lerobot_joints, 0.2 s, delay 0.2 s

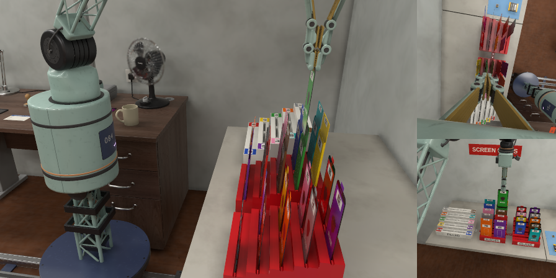R joints 24 37 71 -1 74 66, 829 -355 391, -4 0 -100, -100 -1 4, 0. Torso joints 163. Base. Camera 731 -1137 535, -16 90 -40, 99 17 0
{"j1.pos": 23.6, "j2.pos": 36.9, "j3.pos": 71.3, "j4.pos": -0.9, "j5.pos": 74.0, "j6.pos": 66.3, "grip.pos": 0, "t1.pos": 162.6, "forward.pos": 0.0, "left.pos": 0.0, "turn_left.pos": 0.0}

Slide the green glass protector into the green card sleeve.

{"j1.pos": 23.5, "j2.pos": 38.2, "j3.pos": 72.6, "j4.pos": -0.9, "j5.pos": 71.4, "j6.pos": 66.5, "grip.pos": 0, "t1.pos": 162.5, "forward.pos": 0.1, "left.pos": 0.0, "turn_left.pos": 0.0}
